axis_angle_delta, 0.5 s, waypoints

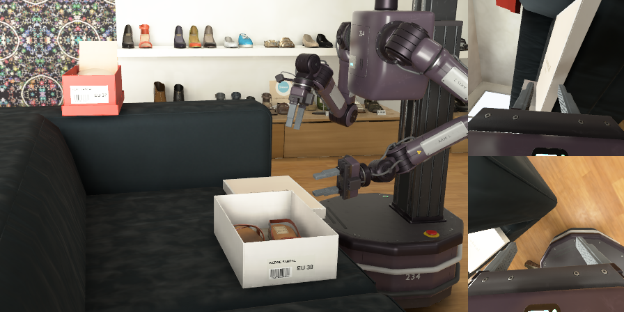R 323 -57 146, 25 16 -96, -44 -86 -26, 110. L 332 282 43, 98 19 -11, -7 -21 -98, 44. Camera 789 1798 537, -14 -96 -25, -99 14 1

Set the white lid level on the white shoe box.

right position: 0.0 0.0 0.0
left position: 1.5 0.0 -2.8; rotation: 0.84 -0.32 -0.43 13.6
